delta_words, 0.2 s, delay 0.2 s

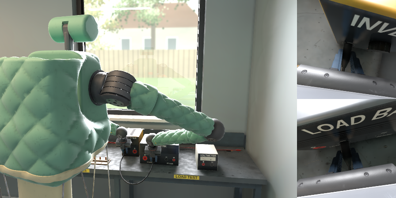R 39 711 1599, 6 89 45, 99 0 -14, 24. L -185 709 1749, 6 89 46, 99 0 -14, 21. Base. Camera 762, 0 16 99, 100 0 0

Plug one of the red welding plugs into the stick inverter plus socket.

R left 1 up 3 near 2 tipaway 0 open 11 L up 4 near 3 tipaway 0 open 14 B500500500
